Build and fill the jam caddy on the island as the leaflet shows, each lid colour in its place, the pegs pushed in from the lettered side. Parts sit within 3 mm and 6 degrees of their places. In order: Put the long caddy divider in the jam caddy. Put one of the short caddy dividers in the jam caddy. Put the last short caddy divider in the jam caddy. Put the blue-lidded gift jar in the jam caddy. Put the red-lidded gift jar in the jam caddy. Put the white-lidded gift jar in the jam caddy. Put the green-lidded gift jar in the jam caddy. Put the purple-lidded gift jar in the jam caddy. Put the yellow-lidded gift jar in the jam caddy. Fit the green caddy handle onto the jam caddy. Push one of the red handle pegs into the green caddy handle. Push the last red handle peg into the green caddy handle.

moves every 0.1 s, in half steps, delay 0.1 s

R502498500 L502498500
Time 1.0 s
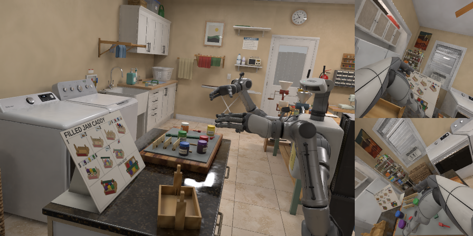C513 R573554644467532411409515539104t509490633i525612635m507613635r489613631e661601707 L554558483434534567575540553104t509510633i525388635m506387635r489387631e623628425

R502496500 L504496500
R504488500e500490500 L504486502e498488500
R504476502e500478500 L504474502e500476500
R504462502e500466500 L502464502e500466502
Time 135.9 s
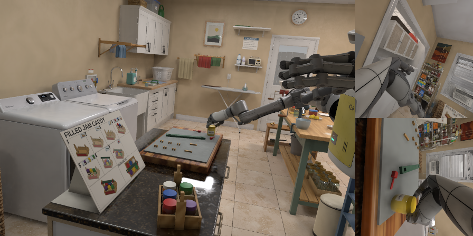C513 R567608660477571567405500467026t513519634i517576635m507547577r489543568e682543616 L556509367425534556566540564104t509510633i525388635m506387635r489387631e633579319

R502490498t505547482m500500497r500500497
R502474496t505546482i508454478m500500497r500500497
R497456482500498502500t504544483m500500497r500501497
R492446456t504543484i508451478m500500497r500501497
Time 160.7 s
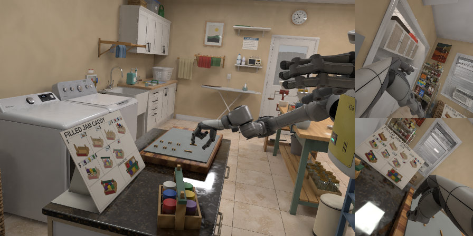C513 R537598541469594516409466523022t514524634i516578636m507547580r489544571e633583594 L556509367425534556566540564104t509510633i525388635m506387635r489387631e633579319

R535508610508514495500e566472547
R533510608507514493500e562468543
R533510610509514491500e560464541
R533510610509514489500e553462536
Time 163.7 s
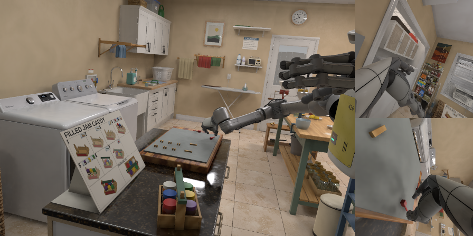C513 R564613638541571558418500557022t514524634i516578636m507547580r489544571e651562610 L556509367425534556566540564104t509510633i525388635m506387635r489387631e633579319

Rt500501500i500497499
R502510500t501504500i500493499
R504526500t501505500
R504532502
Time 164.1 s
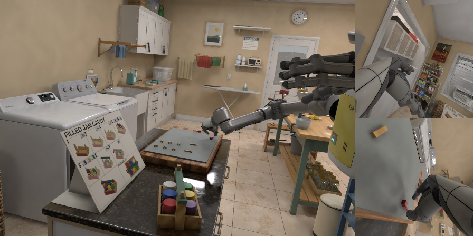C513 R565615637541571558418500558016t515528634i516573635m507547580r489544571e651563610 L556509367425534556566540564104t509510633i525388635m506387635r489387631e633579319

R502526502t501504500i500496500
R502514500t501504500
Ri500496500
Rt500504500i500496500
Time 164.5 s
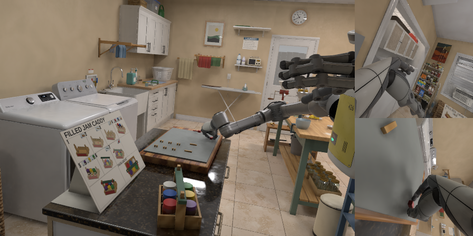C513 R565619638541571558418500557010t516532634i516569635m507547580r489544571e651565609 L556509367425534556566540564104t509510633i525388635m506387635r489387631e633579319

Rt500504500i500496500
R502500500i500496500
Rt501504500i501496500
Rt501504500i501496500
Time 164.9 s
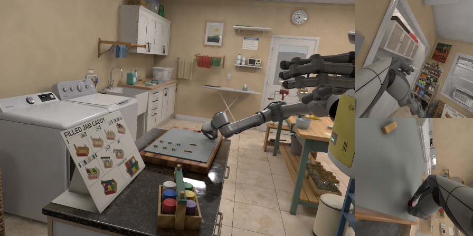C513 R565619638541571558418500557003t516536634i517565636m507547580r489544571e651565609 L556509367425534556566540564104t509510633i525388635m506387635r489387631e633579319

Rt500502500i500495500
R502498500t500503499i500496499
R502484498t500508497i501491497m500500497r500500497
R501466492500498500500t500507497i501494497
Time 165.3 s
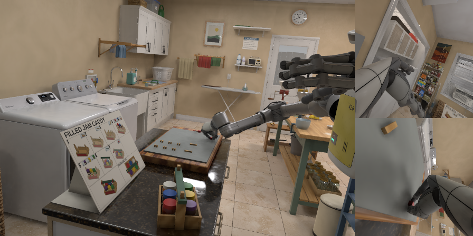C513 R565618637541571558418500557002t516536634i517563636m507547580r489544571e651565609 L556509367425534556566540564104t509510633i525388635m506387635r489387631e633579319

R500452470500490500500t501505498i501496498m500500496r500500497
R495448442500482500500t500505499m500500497r500500497
R491456414500474500500t500506499m500500497r500500497e502482506
R487470395500468500500t501507498i501494498m500500497r500500497e496490502
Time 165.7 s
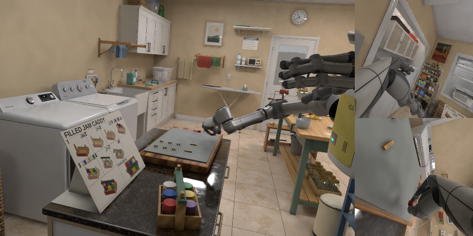C513 R563609627533571562412499547002t516537634i517563635m507547575r489544566e652561611 L556509367425534556566540564104t509510633i525388635m506387635r489387631e633579319

R487482385500464500500t501508498i501493498m500500497r500501497
R486488383500464500500t501509497i501491497m500500497r500501497
R488492383500464500500t501510497i501490497m500500497r500501497
R488492383498464500500t501511496i502489496m500500497e477514490
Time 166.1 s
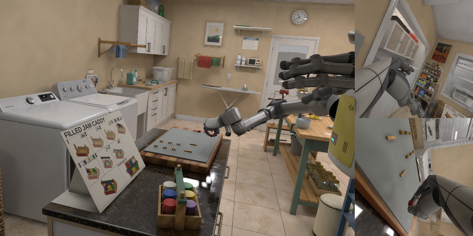C513 R559606604516570569403499523002t516538634i517563635m507547572r489545563e650563610 L556509367425534556566540564104t509510633i525388635m506387635r489387631e633579319

R486490383498464500500t501511496m500500497r500501498e471514488
R486490383500462498500t501511497m500501497e467518485
R486492383500462498500t501511497r500501499e462520481
R487490385498464500500e460520479
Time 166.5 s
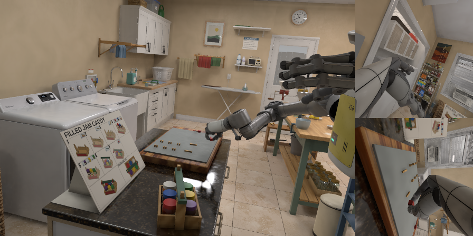C513 R556604580498570571400500497002t516538634i518563635m507548568r489546561e644566607 L556509367425534556566540564104t509510633i525388635m506387635r489387631e633578319

R487490385498464500500e458520479
R489490385498464500500e454520474
R489490385500462500500e452520472
R487490387500462500500e449518468
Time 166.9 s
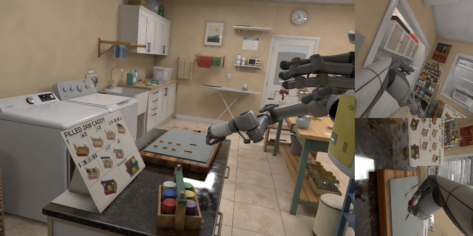C513 R552602556480570568404500472002t516538634i518563635m507548568r489546561e635570602 L556509367425534556566540564104t509510633i525388635m506387635r489387631e633578319

R487492387498462500500e449516466
R487490387498464500500e447514464
R487490389498464500500e447512462
R487490389498462500500e447510460
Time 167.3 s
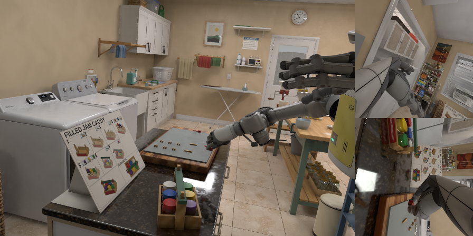C513 R548601532463570561415500448002t516538634i518563635m507548568r489546561e624573594 L556509367425534556566540564104t509510633i525388635m506387635r489387631e633579319

R487490389498462500500e446506458
R487490389498462500500e446502456
R487490391498464500500e448500456
R487490391498464500500e448498454
